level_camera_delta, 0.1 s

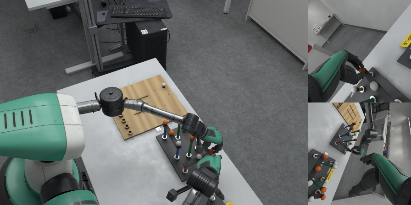R 202 882 396, 54 84 -4, -14 13 98, 96, tips 15 -12 123, 21 106 124, 4 106 125, -13 107 122, -28 104 102. L 248 1096 625, 1 100 0, -99 1 -11, 10, tips 15 -35 124, 24 -60 125, 6 -60 125, -10 -42 56, -22 -42 51. Base. Camera 1211, 0 78 63, 100 -1 0

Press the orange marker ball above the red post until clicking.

R502500500500500500500 L502501501500500501501t500501500i500499500m500499500r500500500l501501501 B500500500
